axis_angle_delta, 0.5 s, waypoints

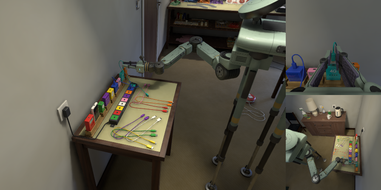R 893 115 166, 98 19 -4, 19 -98 0, 12. Base. Camera 200 1275 872, 35 -73 -58, -90 -43 0

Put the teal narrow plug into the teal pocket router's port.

position: 1.5 0.3 -1.5; rotation: 0.31 -0.72 0.62 0.4; gripper: 0.0
base: 0.0 0.0 0.0
